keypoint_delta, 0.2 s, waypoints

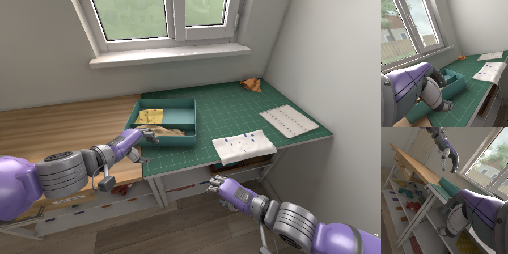R 87 510 181, -31 91 29, -68 -42 60, 36, tips 15 21 125, 21 73 126, 4 72 125, -13 72 122. L -126 381 278, 40 87 29, -24 41 -88, 46, tips 15 -17 124, 21 -77 125, 4 -77 125, -13 -78 122. Base. Head 2 45. Camera 513, 0 71 71, 100 0 0

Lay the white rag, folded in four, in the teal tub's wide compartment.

R485497506544502507539508520t500500500i500501499m500500500r500500500 L500500500499501496501498504t500500500r500500500 B500500500 E499500
